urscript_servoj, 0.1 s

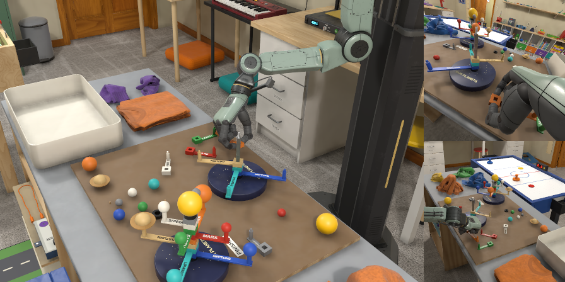R joints 1 -12 99 38 -65 -32, 432 144 799, -18 33 -93, 88 48 0, 9, tips 22 36 128, 24 76 131, 8 53 78, -13 49 70. Torso joints 751. Base. Camera 691 1274 1543, -13 -84 -53, -99 16 0
servoj([0.0199, -0.2045, 1.7240, 0.6593, -1.1428, -0.5504])
rq_move(234)
set_thumb([0.022, 0.036, 0.128])
set_index([0.024, 0.076, 0.131])
set_middle([0.008, 0.053, 0.078])
set_ring([-0.013, 0.049, 0.070])
set_torso([0.751])
set_base([0.000, 0.000, 0.0000])

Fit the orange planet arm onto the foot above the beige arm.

servoj([0.0179, -0.2045, 1.7266, 0.6573, -1.1412, -0.5432])
rq_move(255)
set_thumb([0.023, 0.042, 0.125])
set_index([0.026, 0.066, 0.126])
set_middle([0.008, 0.053, 0.077])
set_ring([-0.013, 0.050, 0.068])
